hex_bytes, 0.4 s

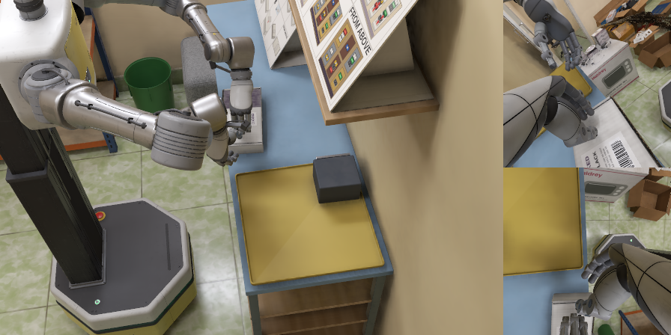R -119 1228 1100, 36 64 68, -39 76 -52, 39, tips 14 23 134, 25 78 135, 7 79 135, -12 79 131. L -116 1290 1241, 0 100 -2, -1 2 100, 20, tips 16 -33 134, 25 -69 136, 7 -69 136, -11 -69 132. Base. Camera 2170, -5 77 64, 100 6 0

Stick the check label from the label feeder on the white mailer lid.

8008008008008008009E98008008008008008008008008008008008008197CA8E5800800800C778028187FE8007E78008007F08008007F4800800800800
